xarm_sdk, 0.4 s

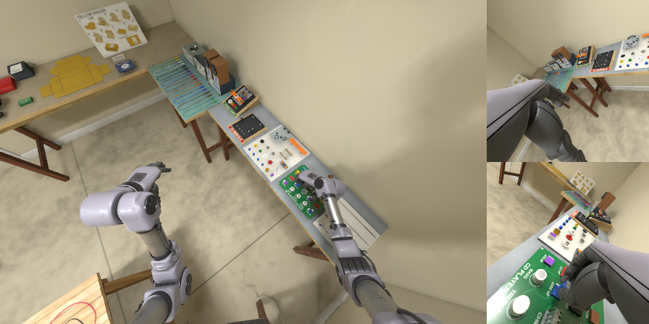R 477 -350 53, 4 2 -100, 86 51 4, 7, tips 15 36 124, 21 58 126, 5 58 125, -12 43 56, -28 40 51. L 428 265 373, 7 6 -100, -99 15 -6, 96, tips 15 12 123, 26 -105 124, 5 -106 125, -16 -106 122, -40 -102 103. Base. Head -6 64. Camera 221 -6 930, 43 -4 -90, -10 -100 0
right.set_servo_cartesian([477.3, -350.4, 53.5, 177.5, -0.1, 120.5])
right.set_gripper_position(65)
right.move_thumb(15.3, 35.5, 124.2)
right.move_index(21.4, 58.1, 125.6)
right.move_middle(5.0, 57.7, 125.1)
right.move_ring(-11.8, 43.1, 55.6)
right.move_little(-27.7, 40.0, 50.7)
left.set_servo_cartesian([427.7, 264.8, 373.4, -176.8, 4.1, -98.6])
left.set_gripper_position(850)
left.move_thumb(15.0, 12.2, 123.0)
left.move_index(25.9, -105.4, 124.4)
left.move_middle(5.0, -106.2, 125.3)
left.move_ring(-16.1, -106.3, 121.7)
left.move_little(-39.7, -101.9, 103.2)
base.move(0.0, 0.0, 0.0)
head.move(-5.7, 64.3)

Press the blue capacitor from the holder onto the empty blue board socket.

right.set_servo_cartesian([475.3, -351.6, 46.7, 175.9, -0.1, 120.9])
right.set_gripper_position(0)
right.move_thumb(23.8, 85.2, 90.0)
right.move_index(19.4, 28.4, 109.5)
right.move_middle(5.0, 32.2, 109.0)
right.move_ring(-11.8, 42.5, 56.6)
right.move_little(-27.5, 39.9, 51.0)
left.set_servo_cartesian([427.5, 264.6, 373.3, -176.8, 4.1, -98.6])
left.move_thumb(15.0, 11.9, 123.1)
left.move_little(-39.5, -102.2, 103.5)
